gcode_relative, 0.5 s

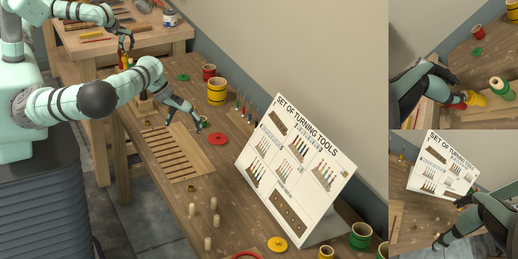R 467 -321 265, 0 0 -100, 78 -63 0, 81, tips 13 -10 103, 18 89 104, 3 90 105. L 509 404 180, -1 -1 -100, -92 -39 2, 27, tips 14 -21 106, 20 -55 106, 6 -66 109. Base. Camera 0 -1483 1146, 32 75 -58, 92 -40 0

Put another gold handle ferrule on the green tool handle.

T1 G91 G1 X-1.7 Y-0.9 Z0.5
T2 G91 G1 X-1.9 Y-0.8 Z84.3 A0.1 B-0.2 C-0.1 S37.1
T2 M100 (thumb) -0.2 -15.3 -0.1
T2 M100 (index) 0.0 -8.7 0.0
T2 M100 (middle) -0.2 -4.3 -1.6
